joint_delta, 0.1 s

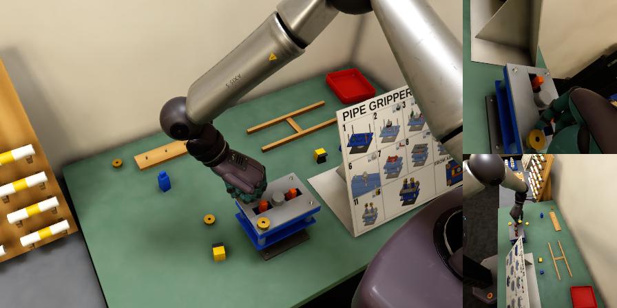R joints 8 68 42 88 133 -84 13, 448 86 128, 0 0 -100, -77 -64 0, 14, tips 15 26 124, 16 67 125, 7 44 64, -10 41 57, -22 40 52. Torso joints 826. Camera 64 433 807, 53 -43 -73, -63 -78 0

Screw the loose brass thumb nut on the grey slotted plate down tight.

R463467496597331530339501t500498500i499501500m500499504r500500502l501500502
